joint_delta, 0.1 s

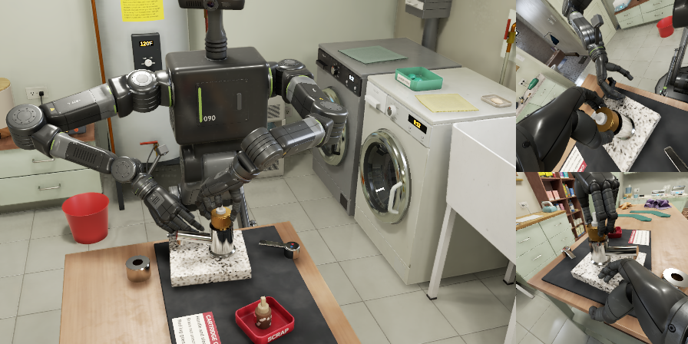R joints 64 77 -88 134 -143 24 -90, 365 -146 58, -3 67 -74, 100 9 4, 58, tips 15 10 124, 24 83 125, 6 83 125, -10 40 66, -21 39 60. L joints 90 2 -77 57 115 -84 -67, 480 -96 147, 0 -1 -100, 52 86 -1, 42, tips 16 -17 124, 24 -75 125, 6 -74 126, -10 -42 56, -22 -42 51. Torso joints 274. Base. Camera 1573 -305 850, -85 24 -47, 27 96 0

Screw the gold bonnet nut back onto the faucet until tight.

R502489490489520512492505t500500500i500500500m493508502r500500500l501500499 L537383452283562337222485t500486498i499507499m500508498r500500500l500500500 B500500500
